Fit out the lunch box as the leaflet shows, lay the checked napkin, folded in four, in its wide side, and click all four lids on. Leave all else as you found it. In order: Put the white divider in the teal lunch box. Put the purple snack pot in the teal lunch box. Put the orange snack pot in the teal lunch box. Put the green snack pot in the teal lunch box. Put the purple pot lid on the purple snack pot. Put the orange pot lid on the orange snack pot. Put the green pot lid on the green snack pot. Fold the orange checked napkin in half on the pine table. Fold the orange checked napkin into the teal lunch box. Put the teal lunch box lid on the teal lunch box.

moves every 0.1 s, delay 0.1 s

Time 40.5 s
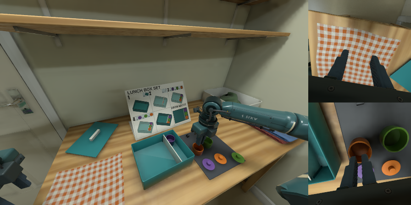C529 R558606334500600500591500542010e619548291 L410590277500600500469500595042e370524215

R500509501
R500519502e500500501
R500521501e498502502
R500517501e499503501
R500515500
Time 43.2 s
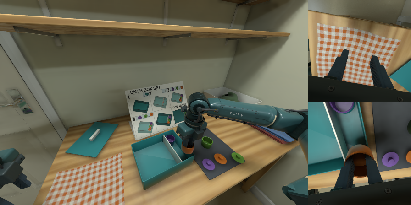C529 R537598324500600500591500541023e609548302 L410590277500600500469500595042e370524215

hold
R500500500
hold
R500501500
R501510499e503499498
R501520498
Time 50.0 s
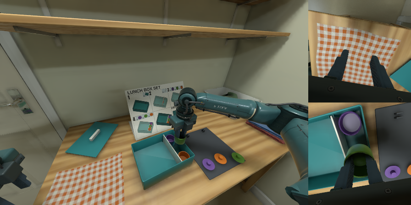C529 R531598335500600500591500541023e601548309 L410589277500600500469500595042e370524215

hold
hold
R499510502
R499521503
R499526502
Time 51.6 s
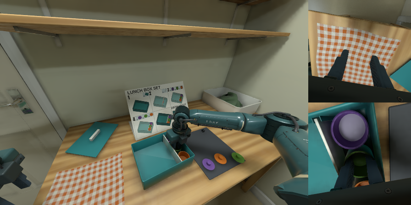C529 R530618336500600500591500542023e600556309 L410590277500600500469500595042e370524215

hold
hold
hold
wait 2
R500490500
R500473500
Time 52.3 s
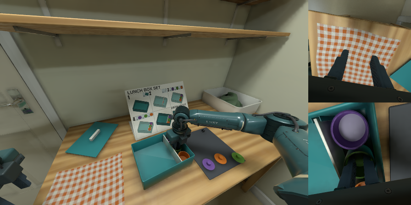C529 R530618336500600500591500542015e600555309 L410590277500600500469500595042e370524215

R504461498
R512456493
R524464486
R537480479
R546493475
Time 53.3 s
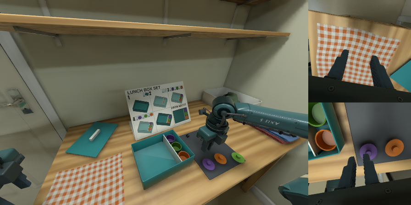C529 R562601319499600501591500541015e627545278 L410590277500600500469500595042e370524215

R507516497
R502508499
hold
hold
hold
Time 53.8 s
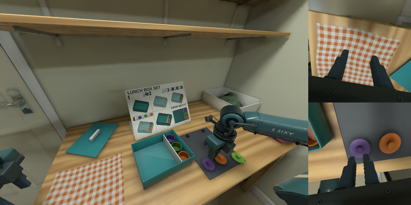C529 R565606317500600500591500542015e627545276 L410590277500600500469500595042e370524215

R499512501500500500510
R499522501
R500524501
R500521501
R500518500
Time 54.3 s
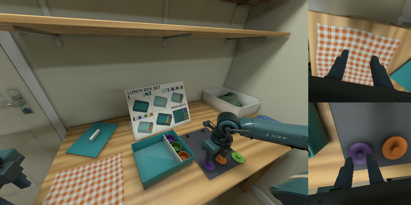C529 R565615317500600500591500542025e627546277 L410590277500600500469500595042e370524215

R500515500
R500508500
hold
R500500500
hold
R500500500500500500475
R500500500
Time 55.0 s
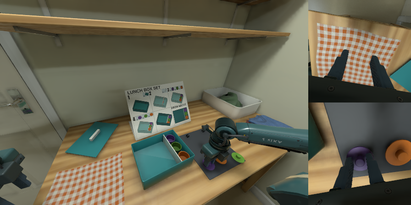C529 R565619317500600500591500542025e626547278 L410590277500600500469500595042e370524215

hold
hold
hold
hold
R500497500
R500484500
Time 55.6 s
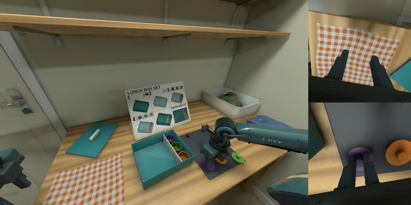C529 R565619317500600500591500542016e626547278 L410590277500600500469500595042e370524215

R499468501
R493458505
R486458511e493495518
R474472520
R464488528
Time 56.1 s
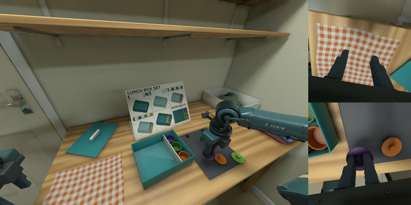C529 R558601322500600500591500541015e623545284 L410590277500600500469500595042e370524215

R459498532
R458500533
R458501533
R459501532
R462501530
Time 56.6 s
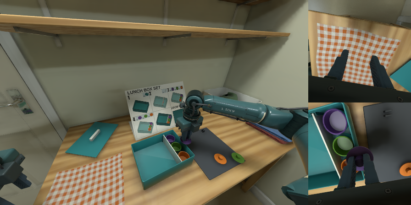C529 R536601340500600500591500541015e603549307 L410590277500600500469500595042e370524215

R467500526
R476500520e474499516
R483501514e483496510
R492501507e491498505
R498500502
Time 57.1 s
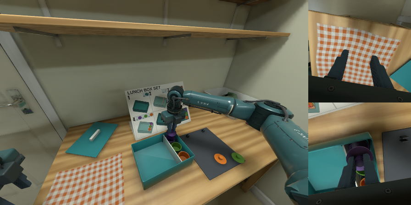C529 R524601349500600500591500542015e591549315 L410590277500600500469500595042e370524215

hold
hold
R500511500
R501521499
R501524499
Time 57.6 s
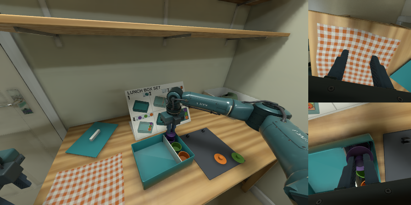C529 R524605349500600500591500541015e591551315 L410590277500600500469500595042e370524215

R500521500
R500517501
R500512500
R500510500
R500512500
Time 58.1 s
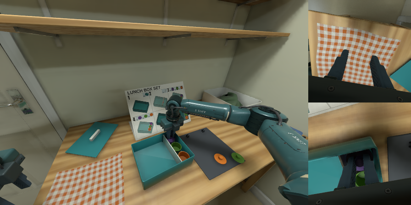C529 R524613349500600501591500542015e591554315 L410590277500600500469500595042e370524215

hold
R500511500
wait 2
R500506500499500500510
R500502500
R500500500
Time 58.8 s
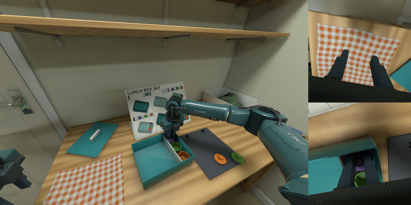C530 R524613349500600500591500542025e591554315 L410590277500600500469500595042e370524215

R500496499
R501483499
R505470498
R517467493
R530473487
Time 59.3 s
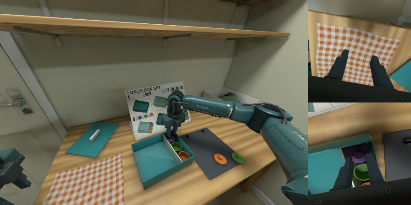C529 R528603348500600500591500541025e594550313 L410590277500600500469500595042e370524215

R541484482
R545495480
R546501480
R546501480
R547501479
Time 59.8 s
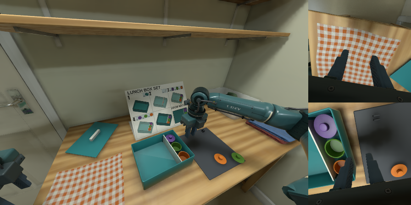C530 R551599337500600500591500541025e615547297 L410590277500600500469500595042e370524215

R547501479
R547500480
R546501480
R543507481
R536512484
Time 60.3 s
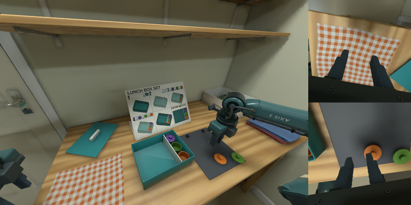C529 R576600326500600500591500542025e629543273 L410590277500600500469500595042e370524215

R523517491
R510518496
R503512499
hold
hold
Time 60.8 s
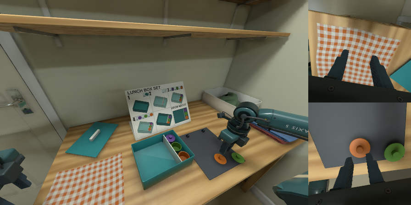C529 R582606324500600500591500542025e630542267 L410590277500600500469500595042e370524215

hold
hold
hold
R500500501
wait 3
R499511500
R499522501
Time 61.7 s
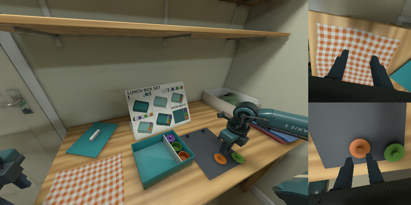C529 R582607324500600500591500542025e630542267 L410590277500600500469500595042e370524215

R500524501
R500520501
R500517500
R500515500
R500509500
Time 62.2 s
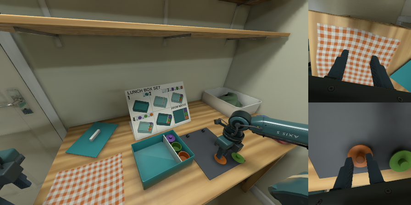C529 R582618324500600500591500542025e630544270 L410590277500600500469500595042e370524215

hold
hold
hold
R500499500500500500475
hold
R500500500
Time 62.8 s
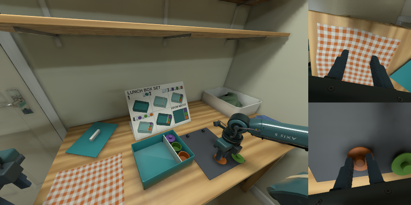C529 R582619324500600500591500542017e630544270 L410590277500600500469500595042e370524215

hold
hold
hold
R500490500
R500473500
R494460499
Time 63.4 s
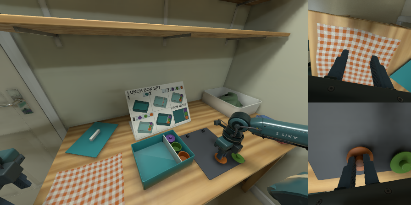C530 R582614324500600500591500541015e630543269 L410590277500600500469500595042e370524215

R482457499
R468467499
R454484498
R445496498e481508544
R443501498e477506546
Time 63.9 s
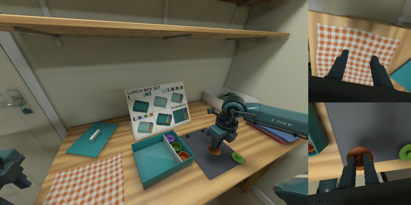C529 R563601323500600500591500541015e625545281 L410590277500600500469500595042e370524215

R445501498
R449501498
R457501499
R469501499
R482500499
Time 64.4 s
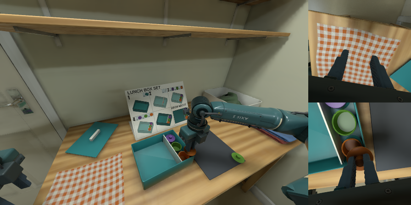C530 R538601323500600500591500541015e610548301 L410590277500600500469500595042e370524215

R493500500
hold
hold
R500500500
R500506500
R500516499
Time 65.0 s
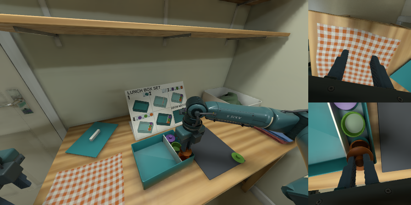C529 R536601323500600500591500541015e609549302 L410590277500600500469500595042e370524215

R500522499
R500523499
R500520499
R500516500
R501512500
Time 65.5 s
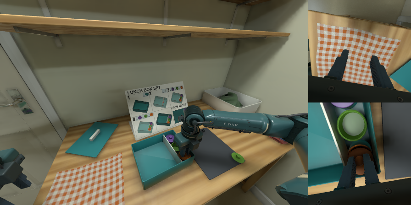C529 R536611322499600500591501542016e609552302 L410590277500600500469500595042e370524215

R501516500
R501517500
R501516500
hold
hold
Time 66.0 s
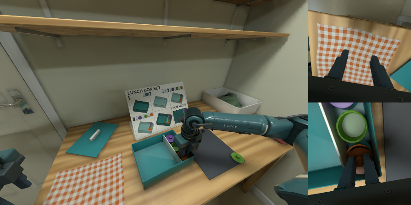C529 R536612323499600501591501542016e609553303 L410590277500600500469500595042e370524216

R501505500
R500495500
R500484501
R500474501e500487502
R507471504
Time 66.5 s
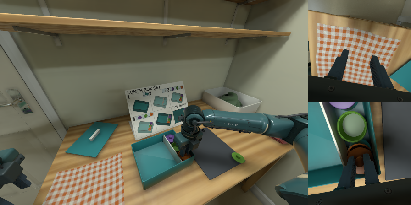C530 R536607323500600500591500541016e609550302 L410590277500600500469500595042e370524215

R517473508
R531484512
R542496515
R542508514
R535518513
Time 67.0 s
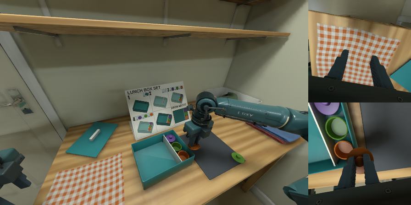C529 R551599328500600500591501541016e618546292 L410590277500600500469500595042e370524215

R520529508
R508535503
R502532501
R500525500
R499518500
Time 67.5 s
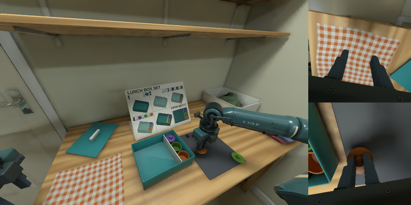C529 R559614331500600500591500542016e620550289 L410590277500600500469500595042e370524215

R500512500
R500506500
hold
hold
R500501500500500500510
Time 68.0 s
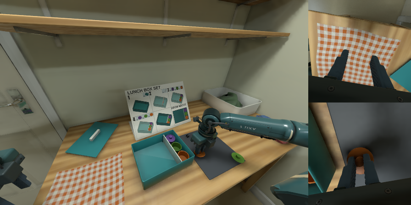C529 R559618331500600500591500542016e620551289 L410590277500600500469500595042e370524215

R500500500500500500509
hold
hold
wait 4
R501503497
R502505493
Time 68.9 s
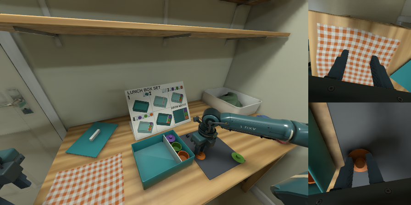C529 R559618331500600500591500542025e620551289 L410590277500600500469500595042e370524215

hold
hold
hold
R500501500500500500475
hold
hold
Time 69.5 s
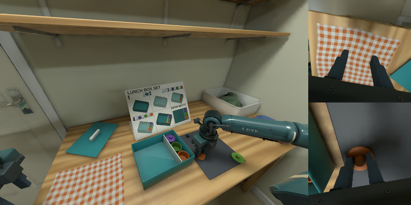C529 R559620329500600500591500542020e620551288 L410590277500600500469500595042e370524215

hold
hold
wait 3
R500492499
R500479499
R497466499
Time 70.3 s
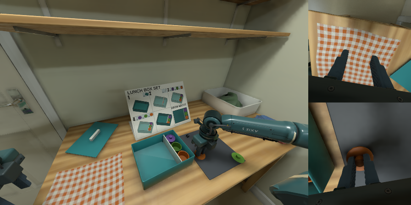C530 R559617329500600500591500542016e621550287 L410590277500600500469500595042e370524215

R493459498
R483464495e492491512
R469477492
R461490490
R462498490
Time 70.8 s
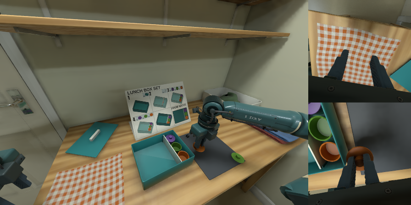C529 R549601326500600500591500541016e616547295 L410590277500600500469500595042e370524215

R468501491
R476501493500499500500
R486501496
R494501499
hold
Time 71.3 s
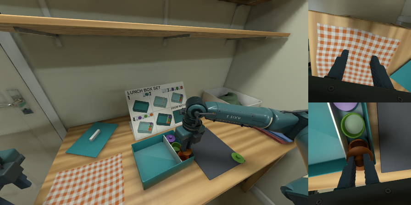C529 R536601323500600500591500542016e608549303 L410590277500600500469500595042e370524215

R500500500
hold
R500505500
R500515501
R500522501
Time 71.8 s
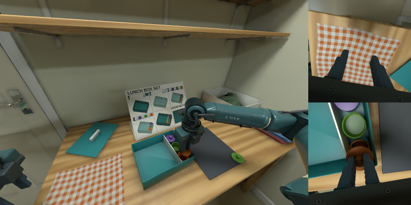C529 R536604323500600500591500542016e608550303 L410590277500600500469500595042e370524215

R500523500
R500519500
R500514500
R500511500
R500511500
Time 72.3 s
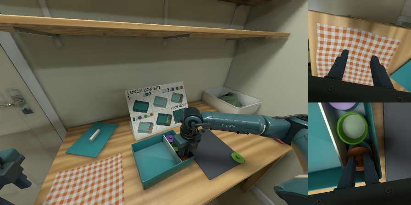C529 R536613323500600500591500542016e608554303 L410590277500600500469500595042e370524215

R500512500
R501512500
hold
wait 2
R501506500499501500510
R501502500499501500509
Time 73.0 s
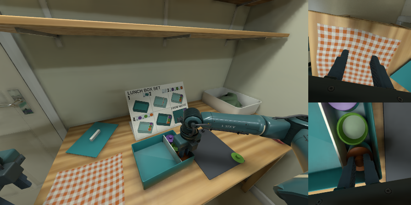C529 R536613324500600501591500542017e608554303 L410590277500600500469500595042e370524215

R500498500500500500500
R500496500e500494501
R502482500
R506467500
R522467500
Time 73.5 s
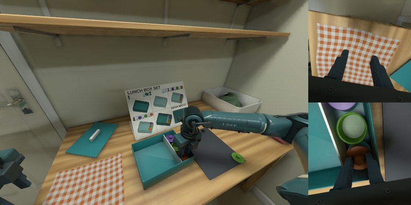C530 R537607323500600500591500542025e609550302 L410590277500600500469500595042e370524215

R538476501
R549487502
R553496502
R554500501
R555500501
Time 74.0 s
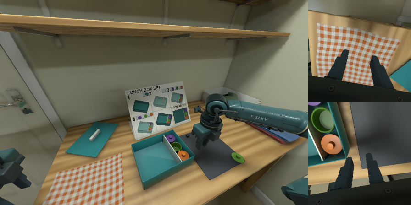C529 R560599324500600500591500542025e625545282 L410590277500600500469500595042e370524215

R554500501
R554500502
R553500502
R554501502
R550506501e506497474
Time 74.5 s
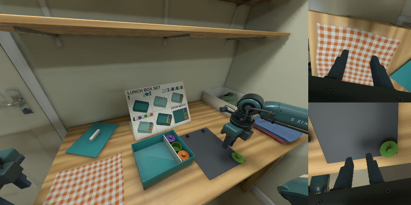C529 R589599325500600500591500542025e632540261 L410590277500600500469500595042e370524215

R544511501
R528516501
R514519500
R504513501
hold
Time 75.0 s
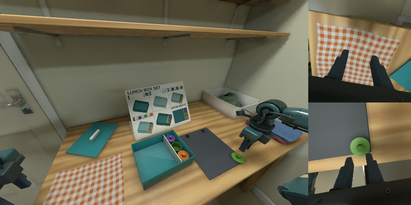C529 R605606325500600500591500542025e633540256 L410590277500600500469500595042e370524215

hold
hold
R499511500
R498522500
R499525501
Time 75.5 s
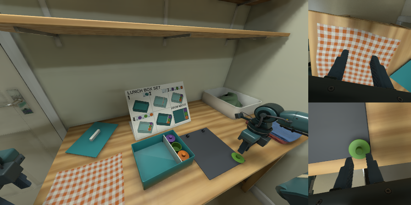C529 R605611325500600500591500542025e632540257 L410590277500600500469500595042e370524215

R499521501
R499518500
R500515500
R501509500
hold
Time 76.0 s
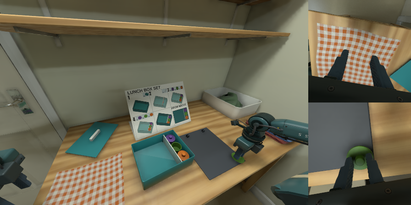C530 R605620325500600500591500542025e632541260 L410590277500600500469500595042e370524215

R500500500
hold
R499500500500500500475
hold
R500500500
hold
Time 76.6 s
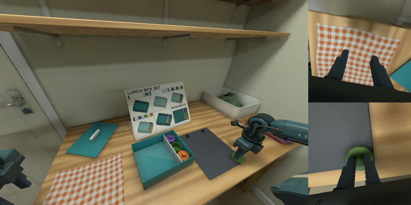C529 R605620325500600500591500542016e632541260 L410590277500600500469500595042e370524215

hold
hold
R500497500
R500483500
R498467500
R491458500
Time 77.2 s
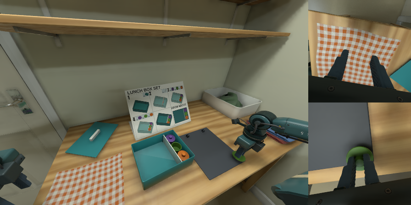C529 R604613325500600500591500542016e632540258 L410590277500600500469500595042e370524215

R481458502
R466473505
R453488507
R448498508
R446500508
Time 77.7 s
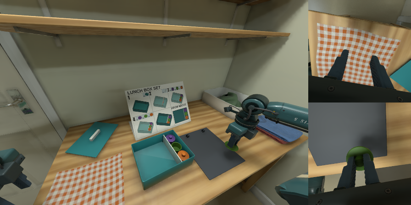C529 R585600328501600500591499542016e630542268 L410590277500600500469500595042e370524215

R446501507
R446501508e482507542
R447501508e478506542
R447500508e474505542
R447500508
